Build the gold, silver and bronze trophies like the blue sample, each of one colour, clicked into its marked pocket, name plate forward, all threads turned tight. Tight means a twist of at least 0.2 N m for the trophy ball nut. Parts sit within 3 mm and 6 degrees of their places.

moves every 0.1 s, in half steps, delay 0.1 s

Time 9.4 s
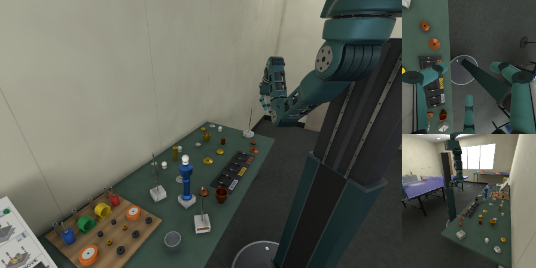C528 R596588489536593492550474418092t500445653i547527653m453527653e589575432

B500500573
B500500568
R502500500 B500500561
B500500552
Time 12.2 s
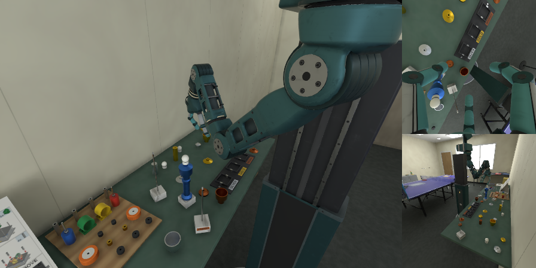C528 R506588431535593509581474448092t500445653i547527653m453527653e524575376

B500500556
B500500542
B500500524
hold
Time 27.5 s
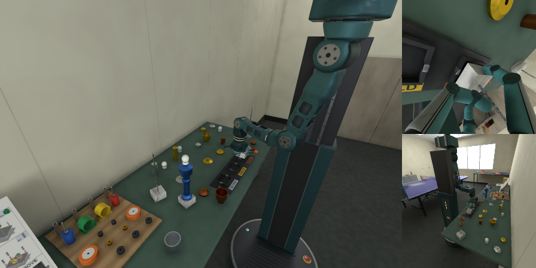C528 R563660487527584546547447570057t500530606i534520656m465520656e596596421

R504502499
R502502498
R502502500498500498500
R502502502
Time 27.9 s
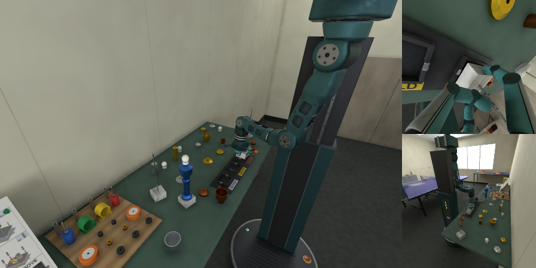C528 R563661487524586544548450572057t500530606i534520656m465520656e597596421

R503502505499500496500
R502504502503500494500
R500508500507500493500
R497512495512500490500
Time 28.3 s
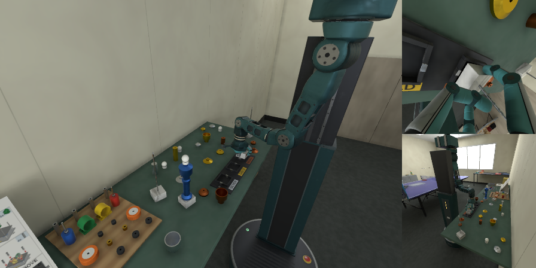C528 R564662488527586544546448572057t500530606i534520656m465520656e595596422

R495512495514500488500
R497508495
hold
hold
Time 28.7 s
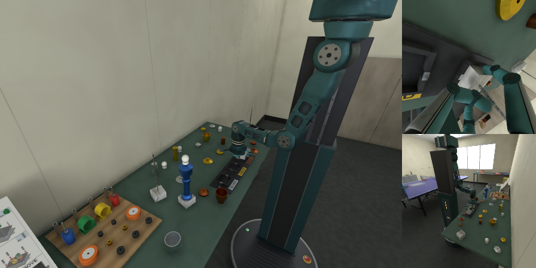C528 R563664487532580550543441568057t500530606i534520656m465520656e595596421

hold
Ri508505500m492505500
Ri513508500m487508500
R500498500i514508500m486508500
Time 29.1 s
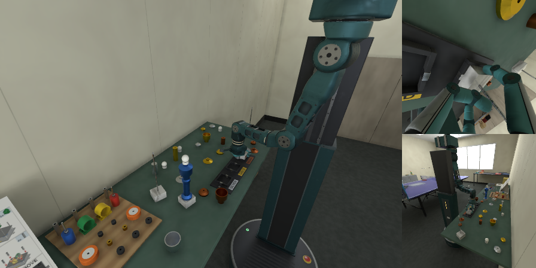C528 R563664487532581550543441568058t500530606i535520656m464521656e595596421

R500502500i508505499m492505499
Ri500500498m501500498
Rm502499498
Ri497498498m503498498
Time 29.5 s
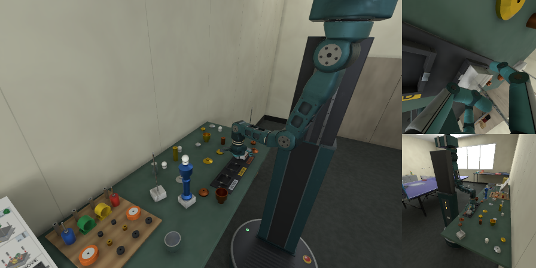C528 R563664487532581550543441568074t500530606i546527655m454527655e595596421

Ri498499498m502499498
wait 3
R502488500
R502476500
R502472500
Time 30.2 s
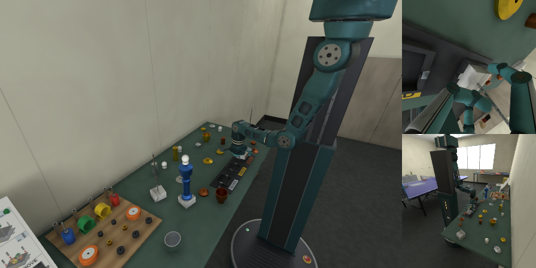C528 R563662487532581550543441568070t500530606i543525653m456525653e595596421

R502476500
R502486500
hold
hold
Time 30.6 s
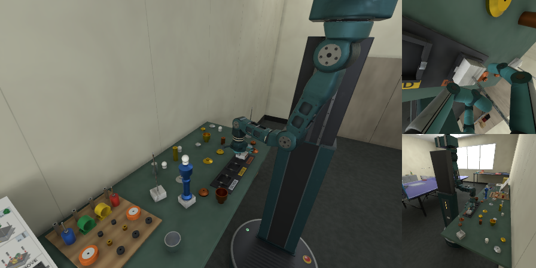C528 R563658487532581550543441568070t500530606i543525653m456525653e595596421

Ri492495500m508495500
Ri486492501m514492501
Ri486492501m514492501
Ri486492500m514492500
Ri490494499m511494499
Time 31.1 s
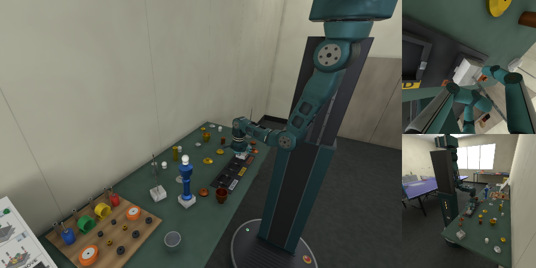C528 R563658487532581550543441568051t500530606i531518654m469518654e595596421

Ri493496499
hold
hold
hold
R500506500
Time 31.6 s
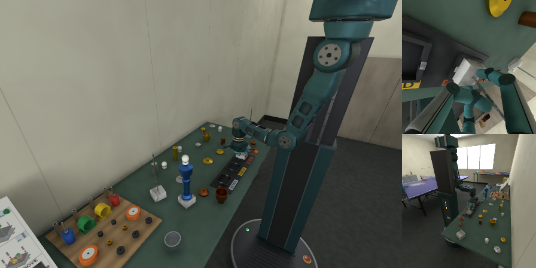C528 R563658487532581550543441568038t500530606i522513653m478513653e595596421

R500512500
R500514500
R500518500
R500522500
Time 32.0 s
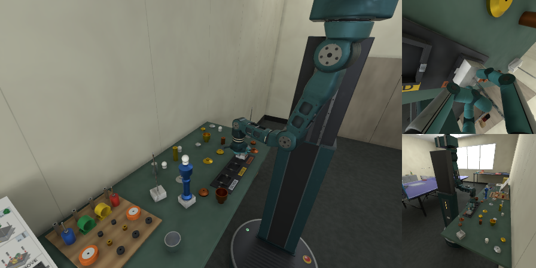C528 R563659488532580551543440567038t500530606i522513652m477513652e595596421

R500524500m502499500
R500524500i501501502m503498501
R500526500m504497502
Ri502501503m506497502
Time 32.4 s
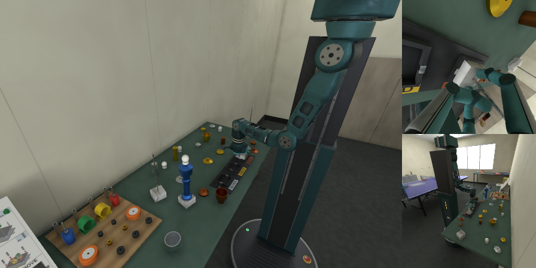C528 R563660488532579552543439566038t500530606i522512652m477513652e595596421

hold
hold
hold
R502532500
R502536500
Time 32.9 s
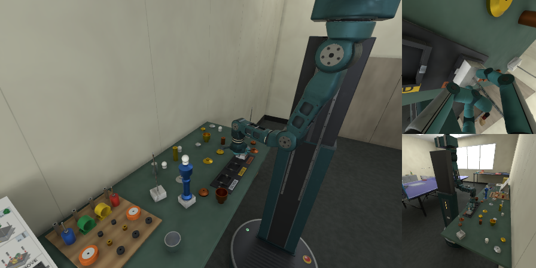C528 R563659487533579552543438566037t500530606i521512653m477513653e595596421

R502538500
Ri501501500m501499499
Ri502501499
Ri503501499
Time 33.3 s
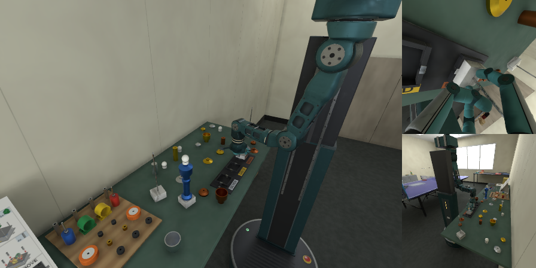C528 R563660488534578552543438565038t500530606i521512652m477513653e594596421

R502532498i503502501m502499500
R500516498i503502504
R501502496i500500504
R495492491i500500503
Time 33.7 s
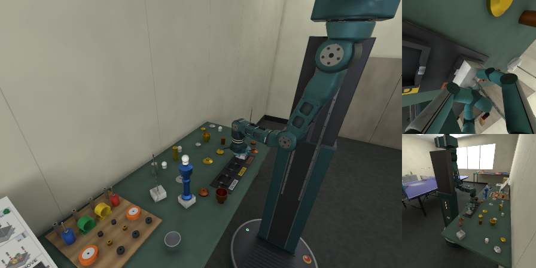C528 R563660488533579552543438566038t500530606i522513651m477514651e595596421

R490486484i500500502
R482486471
R476490458i500500499
R470492447
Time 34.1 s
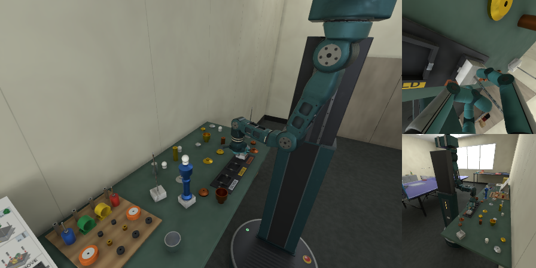C528 R561658484532580550543441568037t500530606i522513654m478513652e596596419

R464494442
R466494448
R476496462
R487498480
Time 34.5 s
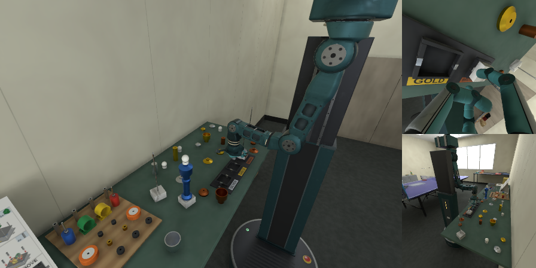C528 R554656473532580550543440568037t500530606i522513653m478513652e596597416

hold
hold
hold
R496496497500492498500t500469537i497498500m502499501
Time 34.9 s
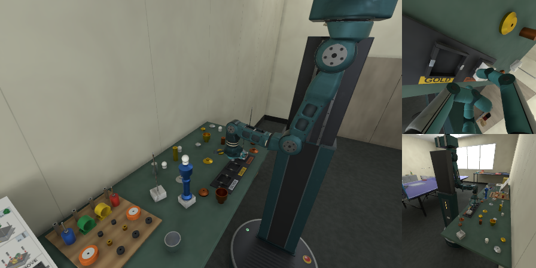C528 R553656471532580550543441568037t500530606i522513653m478513652e596597415

R493490495501484496500t500448544i502501500m497502501
R489484490501476494500t500448536i507504500m492504501
R488480488503470492500t500458514i513507500m487507500
R486478488503464492500t500472504i514508500m487508500
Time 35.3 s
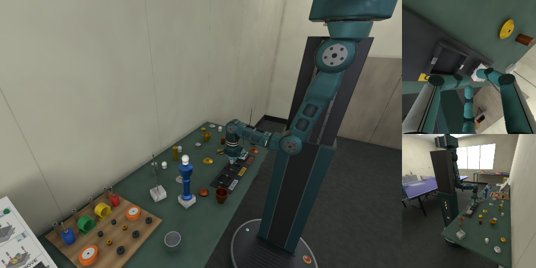C528 R551654470528580553534440572030t500485648i524514653m476514653e596597415

R486480488501462492500
R486484488502464490500
R486490486504464490500
R486496486504464490500t500499500
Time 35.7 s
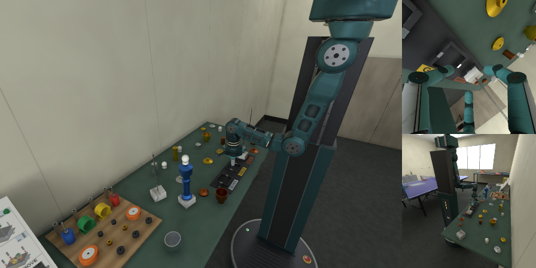C528 R548649467518577561511437577068t500458652i537521653m464521653e597597413

R488500486504464490500
R486502486502464490500
R486502486502462490500
R488502488504462490500
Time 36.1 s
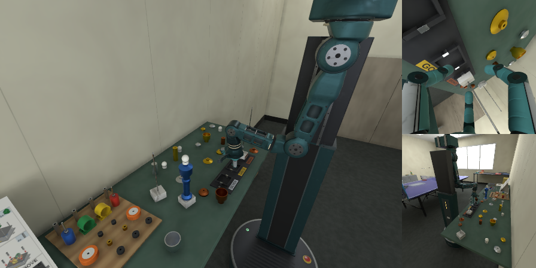C528 R545649464506575566486435575070t500457652i537522653m463521653e598597411

R488502486504464490500
R488502486502464490500
R488502486502464490500
R488504488502464490500
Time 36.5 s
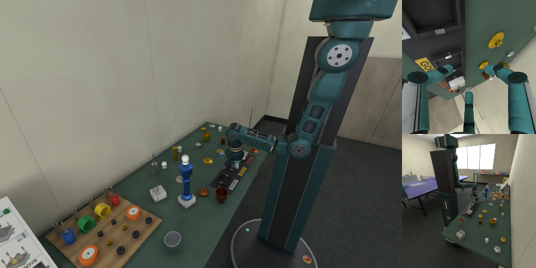C528 R542649462493574567462436567070t500457652i537522653m463521653e600597410

R488504488504464490500
R488504486504464490500
R488502486504464490500
R488502488502464490500
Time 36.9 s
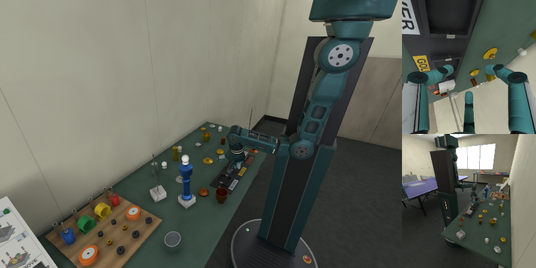C528 R538650458480573565439439550070t500457652i537522653m463521653e602598409

R488502488502464490500
R488504488502464490500
R488504488504462490500
R490504488504462490500
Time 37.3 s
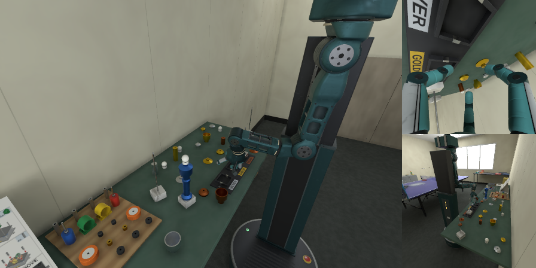C528 R536651456470574560426442534070t500457652i537522653m463521653e603598408

R490502488504464490500
R488502488504464490500
R488504486504464490500
R488504486504464490500
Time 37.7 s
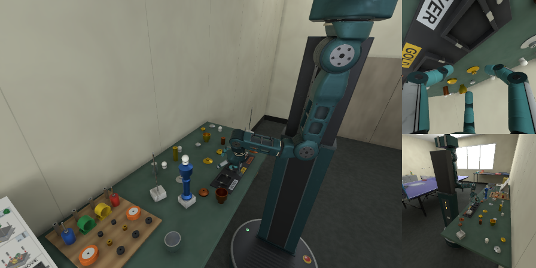C528 R533651453460576552415448511070t500457652i537522653m463521653e605598408

R488502488504464488500
R488502488504464488500
R488502488504464488500
R488502486502464488500
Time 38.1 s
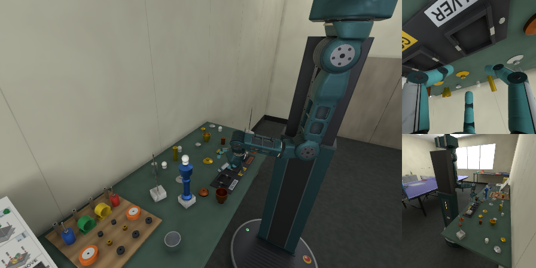C528 R530652450453578542412455486070t500457652i537522653m463521653e606598408

R488502486504464488500
R488502486504464490500
R488502486504466488500
R488500486504466488500
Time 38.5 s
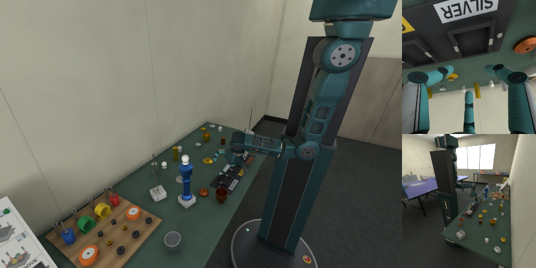C528 R528653447450581531415462462070t500457652i537522653m463521653e606598408

R486500486506464489500
R486502486504464488500
R488502486504464488500
R488502486504464488500
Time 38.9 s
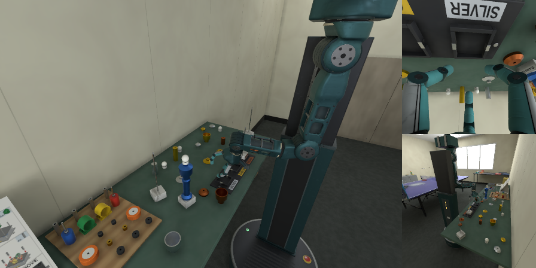C528 R525653444451585521425471441070t500457652i537522653m463521653e605598408

R488500486506464489500
R488500484506464489500
R488502484506464489500
R488502484504466486500
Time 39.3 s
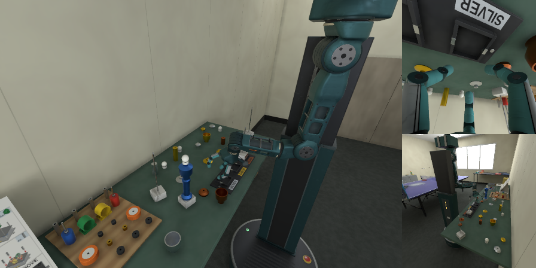C528 R522653440454588511441479422070t500457652i537522653m463521653e603598408

R488502484504466486500
R488500484506464489500
R488500484506464489500
R490500484506466489500
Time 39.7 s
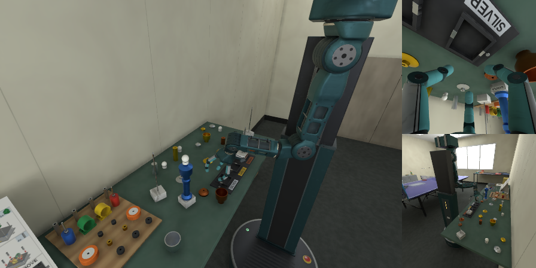C528 R520654437461592503462487409070t500457652i537522653m463521653e601597408

R490502484506466487500
R490502484506464487500
R489500482506464489500
R489500482506464489500
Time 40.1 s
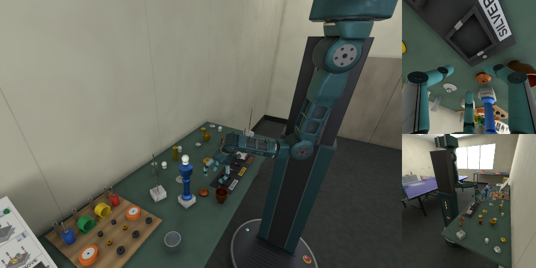C528 R518654433469595499485494401070t500457652i537522653m463521653e599597408

R491500482506466489500
R491500482506466489500
R491502482506464487500
R489502482508464487500
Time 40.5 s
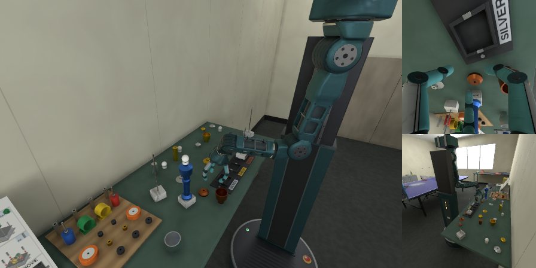C528 R516654430478597496510498401070t500457652i537522653m463521653e597597408

R489500482508466489500
R489500482506466489500
R489500482506466489500
R494500489503478492500
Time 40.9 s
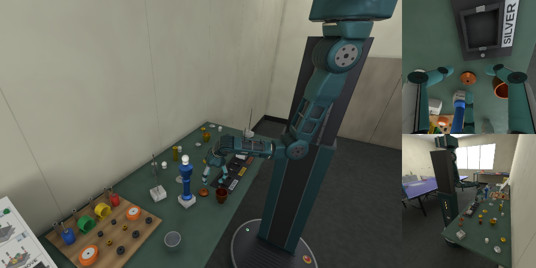C528 R514655426488599497535501406070t500457652i537522653m463521653e593597408

R499500496
hold
hold
R492502489503488494500
